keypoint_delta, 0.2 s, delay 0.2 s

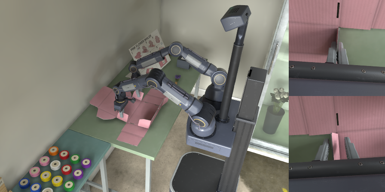R -19 1346 1760, 19 98 -8, -39 0 -92, 34. L -135 1354 1535, 3 100 -1, -39 0 -92, 2. Base. Camera 1408, 1 61 79, 100 -1 0

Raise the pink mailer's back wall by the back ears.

R504504497515494483522494501 L551499479432490533429490525 B500500500
